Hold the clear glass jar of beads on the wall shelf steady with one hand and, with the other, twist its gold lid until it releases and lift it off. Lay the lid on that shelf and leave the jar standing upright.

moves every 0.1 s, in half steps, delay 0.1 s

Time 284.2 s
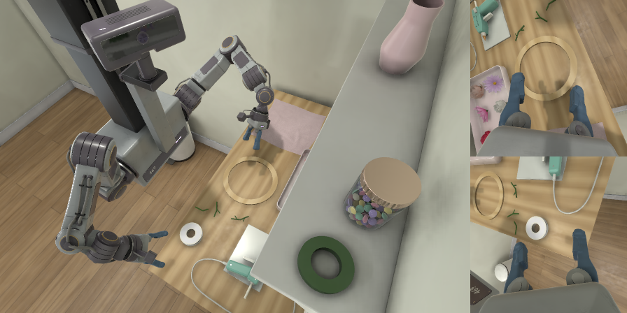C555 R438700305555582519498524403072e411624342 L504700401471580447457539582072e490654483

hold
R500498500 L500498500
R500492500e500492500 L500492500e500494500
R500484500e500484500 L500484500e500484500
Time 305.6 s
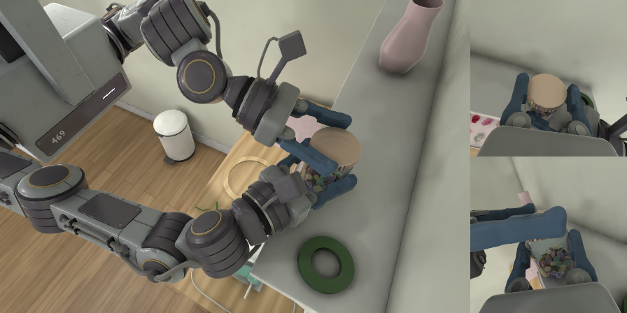C555 R531578303581500559559500419060e430588295 L532567301589526464462501407060e466562378

hold
L498500501500496500500
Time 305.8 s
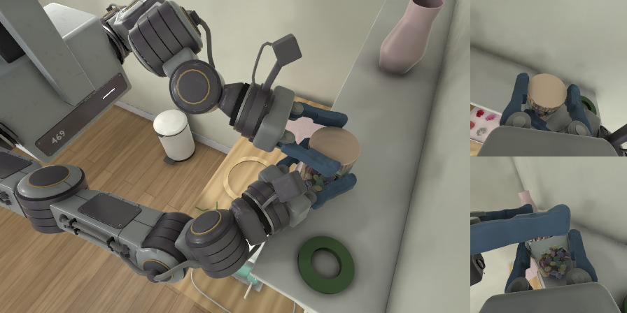C555 R531578303580500559559499420060e430588295 L531568302592526470469500405060e460563371

hold
hold
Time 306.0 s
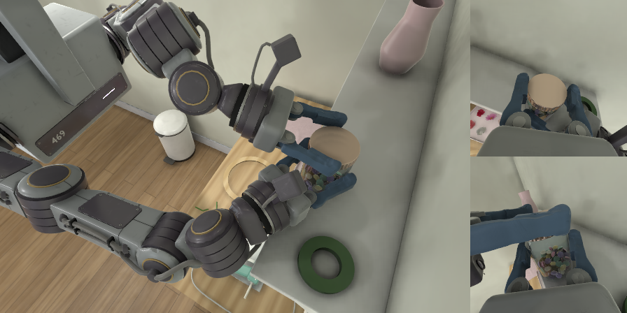C555 R531578303580500559559499420060e430588295 L531568302592526471470500405060e459564370

hold
hold
L500500500
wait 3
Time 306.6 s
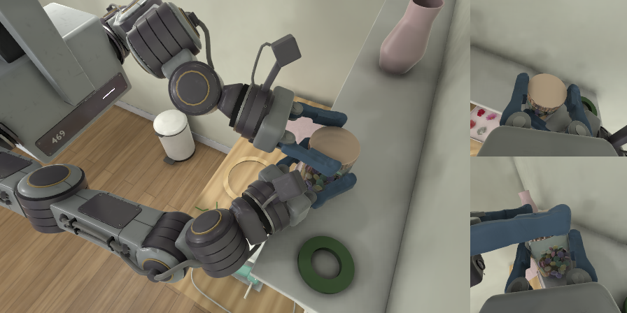C555 R531578303580500559559500420060e430588295 L531568302592526471470500405060e459564370

L498500501500502500512
L498500501500504500500
L498500501500508500500
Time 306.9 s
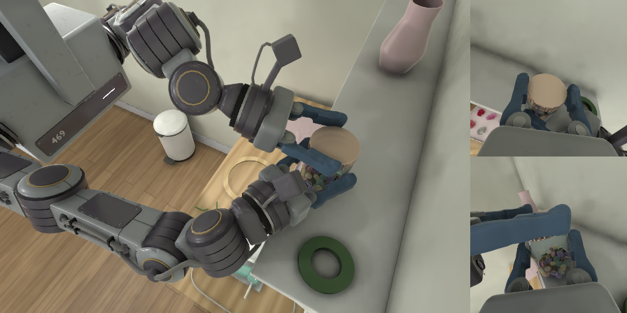C555 R531578303580500559559500420060e430588295 L531568302592526471470500405061e459564370

L500500500500514500500
L501498497500534500500
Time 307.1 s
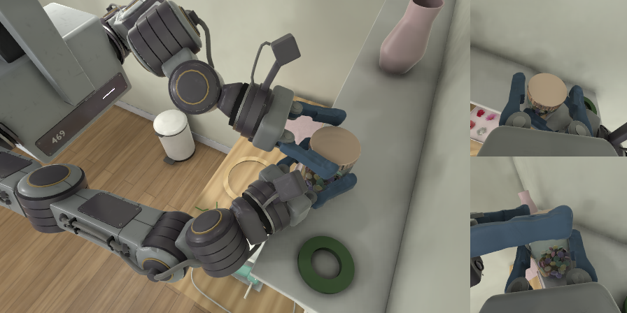C555 R531578303581500559559500419060e430588295 L531568302592526470468500405072e460563371

L500500496500558500500
L500502496501586502500
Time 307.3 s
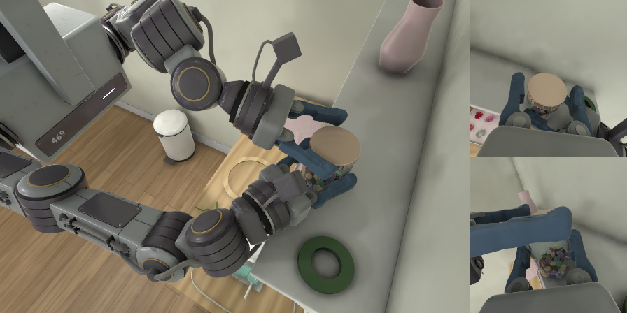C555 R531578303581500559559500419060e430588295 L531567301589525461460500408072e467561380

L494504496501608502500
L492502497501624502500
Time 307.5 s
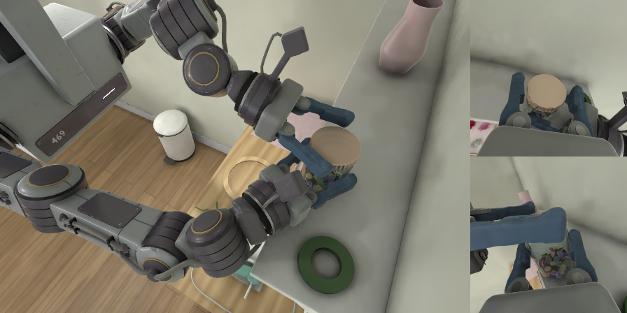C555 R532578303581500559559500419060e430588295 L532567301581526448446500416072e471561385

L490500497498630501500
L492496501497618499500
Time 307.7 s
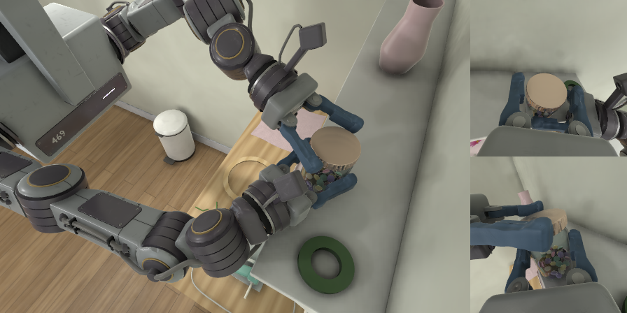C555 R532578303581500559559500419060e430588295 L531568300554528421417500444072e480564399

L493496505495600498500
L494496507495576498500
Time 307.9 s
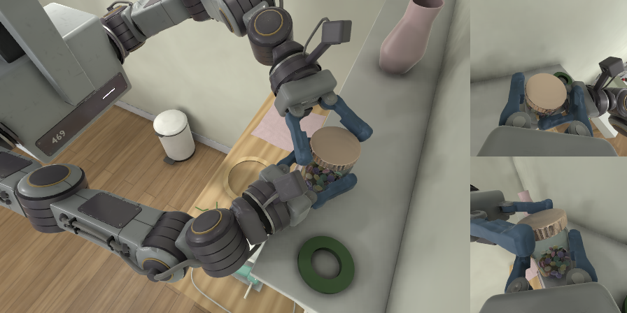C555 R532578303581500559559500419060e430588295 L530568300526528407404499473072e481567398

L496498506497548497500
L495498504
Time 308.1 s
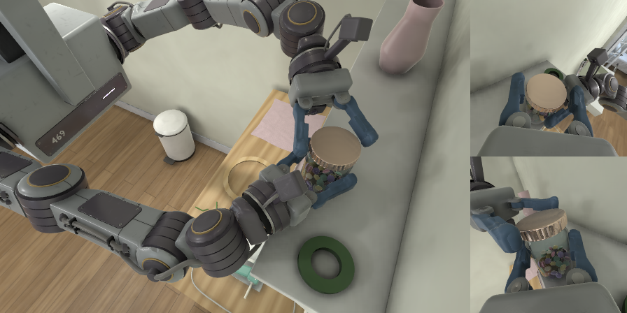C555 R532578303581500559559500419060e430588295 L530568300510526404401499489072e480568394

hold
L498498501500504500500
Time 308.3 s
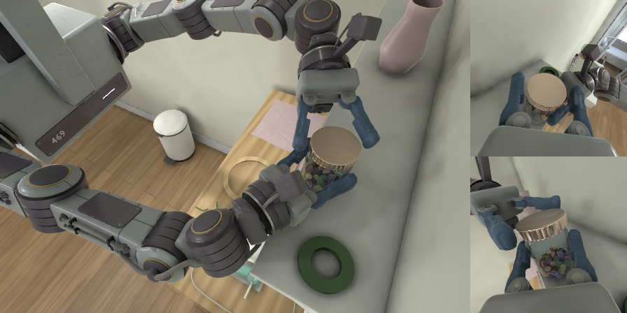C555 R532578303581500559559500419060e430588295 L530568301501526403400500499072e478570389

L500500500
hold
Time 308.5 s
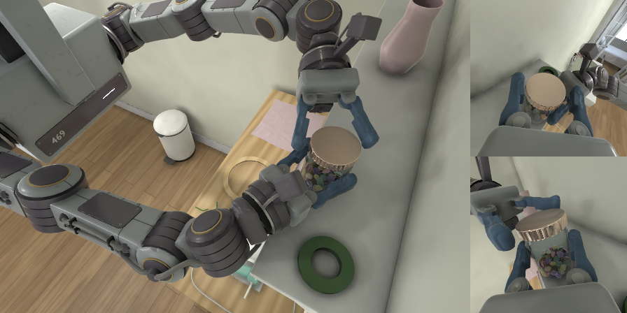C555 R532578303581500559559500419060e430588295 L530567301500526403400500500072e478570388

hold
L500500500500498500460
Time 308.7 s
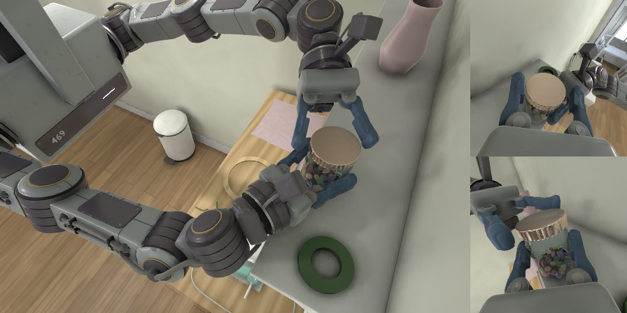C555 R532578303581500559559500419060e430588295 L530568301500526403400500500072e478570388

L500500500500494500460
L502498499500492500460
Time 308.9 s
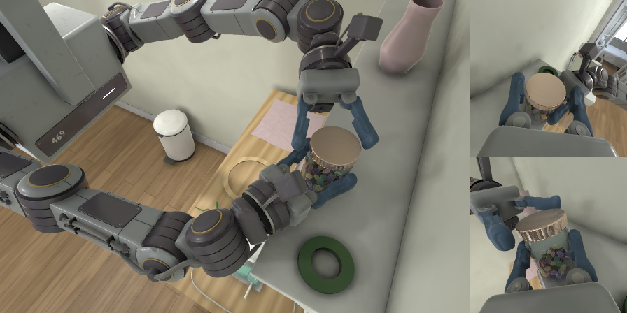C555 R532578303581500559559500419060e430588295 L530568301500526403400500500072e478570388

L502500499500486500460
L504500499500470500460
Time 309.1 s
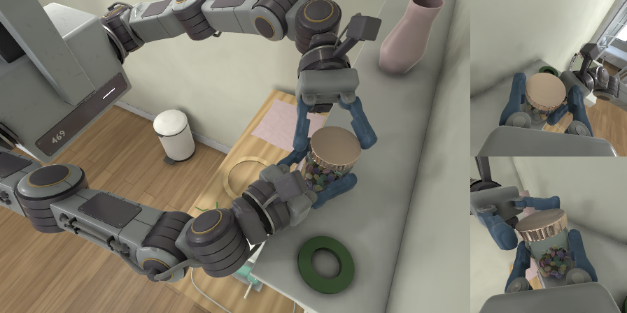C555 R531578303580500559559500420060e430588295 L530568301503526403400500497061e479569391

L502500499500450500490
L503500501500428500490
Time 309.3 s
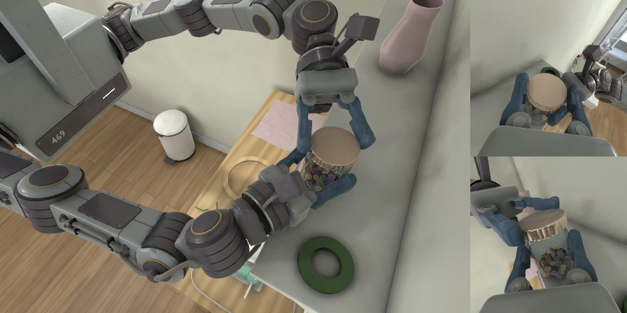C555 R531578303581500559559500419060e430588295 L530568300507526404400500493060e480569393

L503500503500412500490
L504500505500404500500
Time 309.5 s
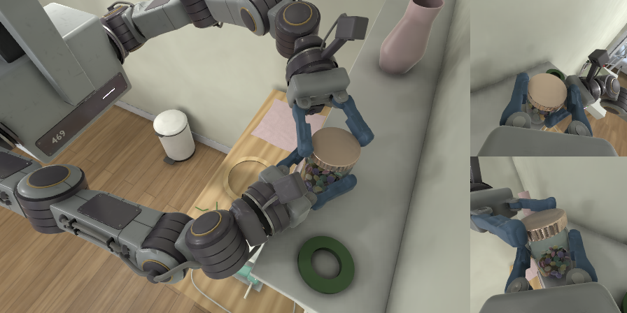C555 R531578303581500559559500419060e430588295 L530568300524526406403500476060e481567399

L504500505500402500500
L504500505500400500500
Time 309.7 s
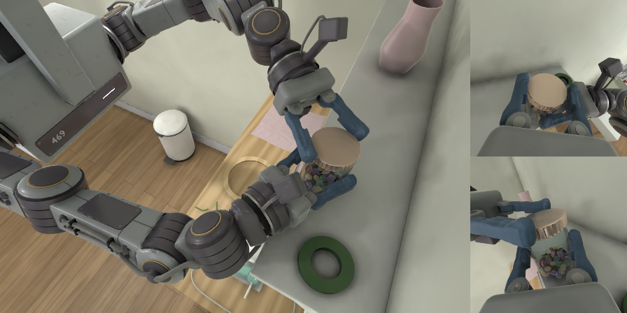C555 R531578303581500559559500419060e430588295 L531568300547526416413500451060e481565400

L504498505500402500500
L502498506499410498500
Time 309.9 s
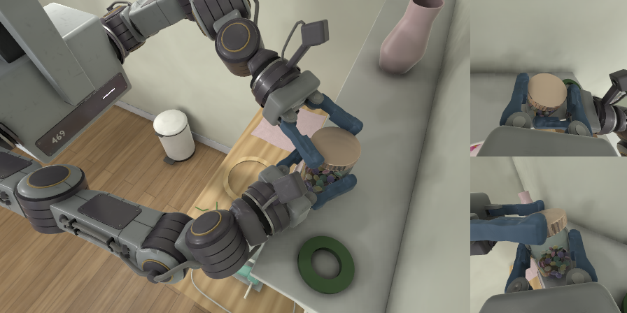C555 R531578303581500559559500419060e430588295 L531567301568526431429500430060e477563395

L500498506499424498500
L498498505499448498500
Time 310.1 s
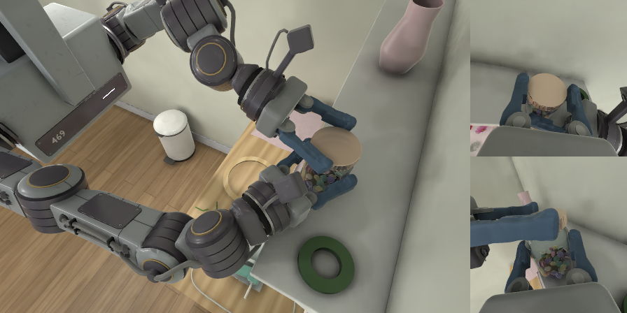C555 R532578303581500559559500419060e430588295 L532567301583527451449500414060e471561383

L498500505
hold
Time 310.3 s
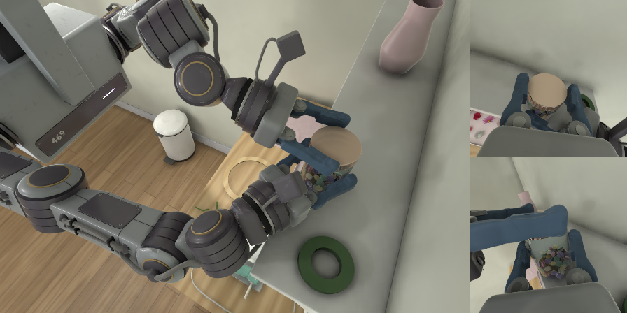C555 R531578303581500559559500419060e430588295 L531567301591526469467500405060e460564371

hold
hold
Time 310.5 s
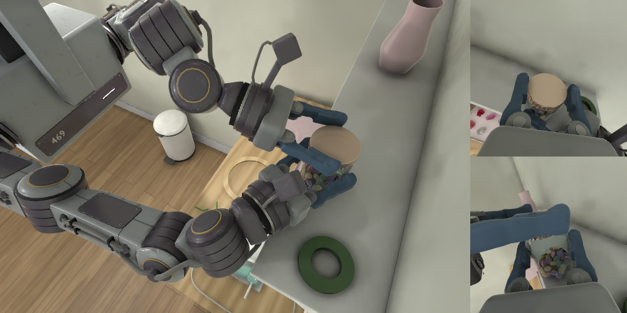C555 R531578303580500559559500420060e430588295 L531567302592526471470500405060e460564371

hold
L499500498500502500512
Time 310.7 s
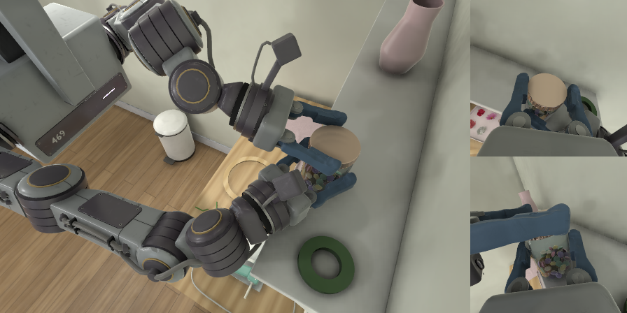C555 R531578303580500560560500420060e430588295 L531567302592526471470500405060e460564371

L500500500500504500500
L499500498500506500500
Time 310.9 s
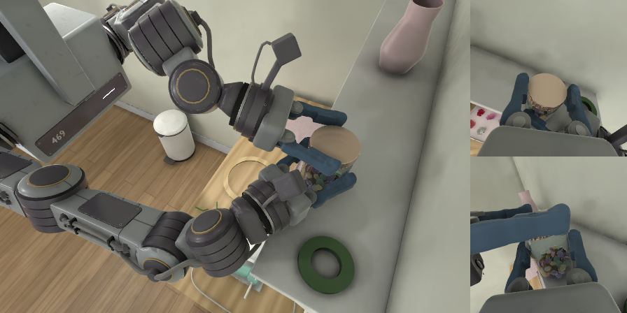C555 R531578303580500559559500420060e430588295 L531567302592526471470500405062e460564371

L500500500500514500500
L501498497500534500500
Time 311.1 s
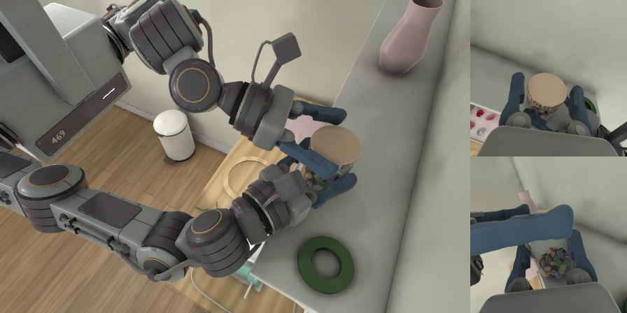C555 R532578303581500559559500419060e430588295 L531567302592526469468500405072e461563372

L501500497500560500500
L499502496501586502500
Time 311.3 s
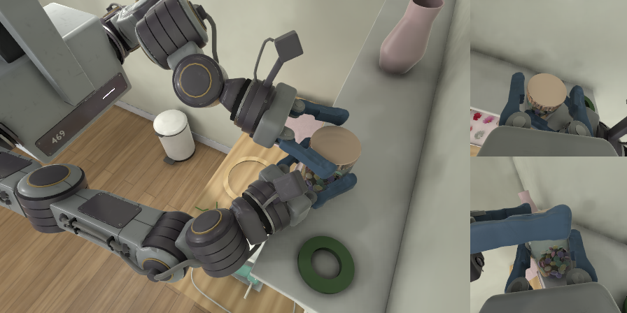C555 R531578303581500559559500419060e430588295 L531567301589526461460500408072e464562375

L494504496501608502500
L490502495501624502500
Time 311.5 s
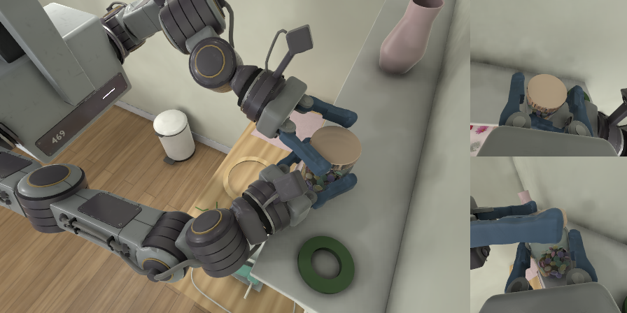C555 R532578303581500559559500419060e430588295 L532567301577526442440500420072e472561386

L490498497498630501500
L492496501497618497500
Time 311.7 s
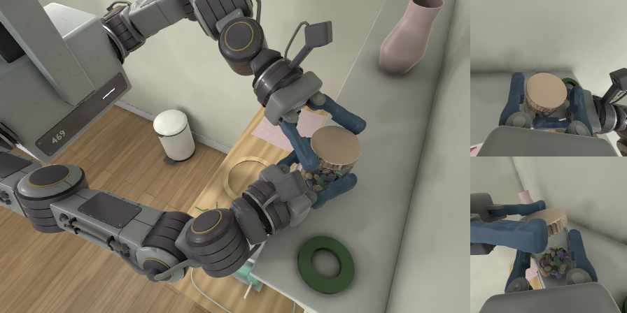C555 R532578303581500559559500419060e430588295 L531568300554528421417499444072e478563396

L495494504495598498500
L496496506495576498500e480528420
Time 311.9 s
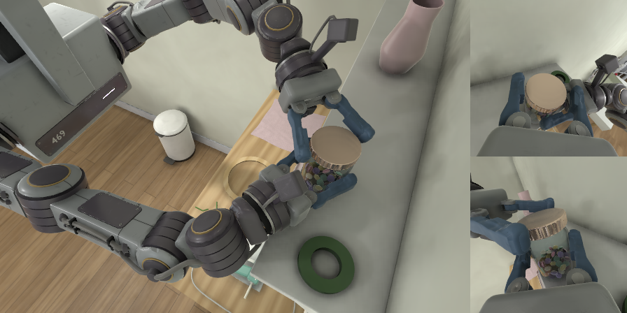C555 R532578303581500559559500419060e430588295 L530568300526527407404499473072e481566399

L495498504497548497500
L495498504499526496500
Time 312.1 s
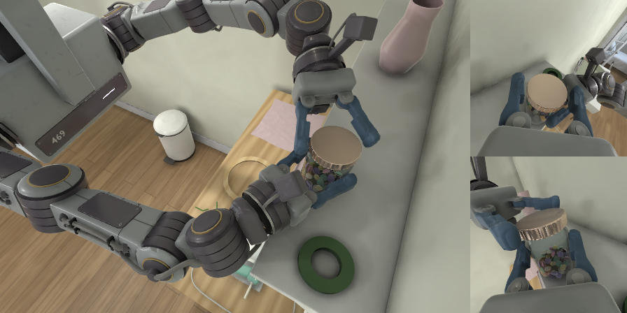C555 R532578303581500559559500419060e430588295 L530567300507526404400499493072e480568394

hold
hold
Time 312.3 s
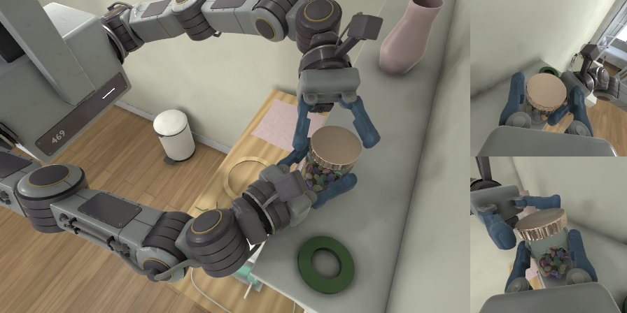C555 R532578303581500559559500419060e430588295 L530567301500526403400500500072e478570389

hold
hold
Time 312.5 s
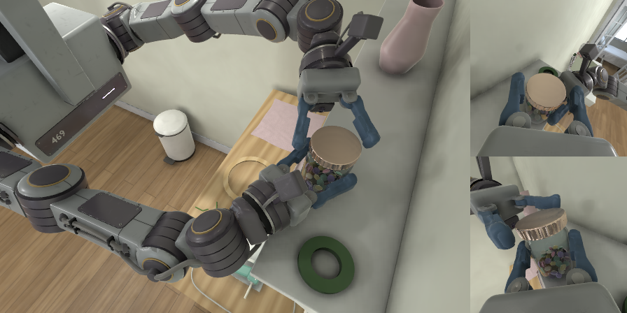C555 R532578303581500559559500419060e430588295 L530567301500526403400500500072e478570388

L500500500500498500460
L500500500500496500460
L500500500500492500460
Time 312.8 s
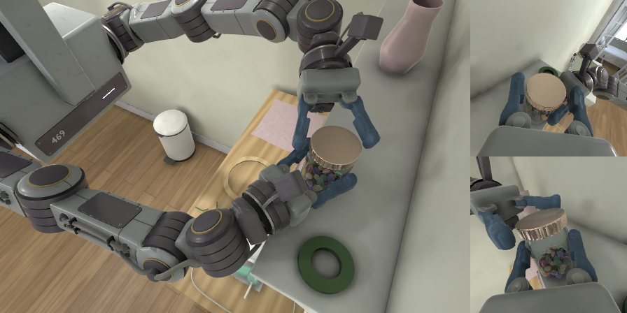C555 R532578303581500559559500419060e430588295 L530567301501526403400500499068e478570389

L500500500501486502460
L502500499501470502460
